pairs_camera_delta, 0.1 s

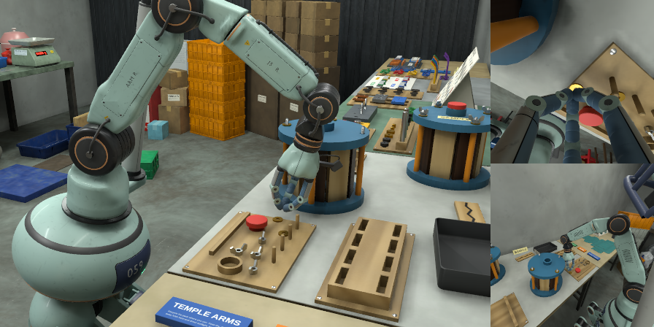R 90 92 1143, -27 86 43, -29 36 -89, 0, tips 0 -7 147, 7 4 147, -6 4 148. Base. Camera 516, 0 -94 -33

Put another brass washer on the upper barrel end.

position x=-1 y=-3 z=-1 rotation rx=-1.4 ry=+2.3 rz=-0.5 grip=+1 thumb thumb_x=+0 thumb_y=+5 thumb_z=-2 index index_x=-6 index_y=-3 index_z=-3 middle middle_x=+7 middle_y=-5 middle_z=-4 | base forward=+0 left=+0 turn_left=+0.0
